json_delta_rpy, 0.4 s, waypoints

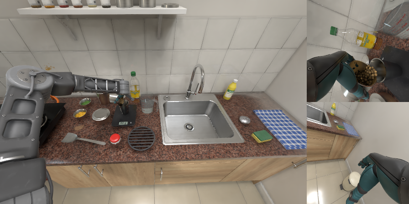R 399 -498 1038, 0 0 -100, 100 0 0, 96, tips 15 -12 123, 21 106 124, 4 106 125, -13 107 122. L 485 710 989, -36 47 -81, -80 -60 0, 80, tips 16 3 125, 21 -91 126, 3 -92 125, -12 -91 121. Base. Head 47 42. Camera 218 60 1538, 51 54 -67, 73 -68 0

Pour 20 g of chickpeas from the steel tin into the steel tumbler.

{"right": {"position": {"x": -0.7, "y": 1.2, "z": -0.5}, "rotation": {"roll": 0.1, "pitch": 0.0, "yaw": 0.0}}, "left": {"position": {"x": -7.2, "y": 9.9, "z": 0.6}, "rotation": {"roll": -9.5, "pitch": -7.4, "yaw": 0.7}, "grip": 0.68, "thumb": {"thumb_x": -2.4, "thumb_y": -37.0, "thumb_z": 0.0}, "index": {"index_x": -0.2, "index_y": 21.4, "index_z": -1.0}, "middle": {"middle_x": 0.2, "middle_y": 16.1, "middle_z": -1.7}, "ring": {"ring_x": 0.0, "ring_y": 5.6, "ring_z": 0.1}}}
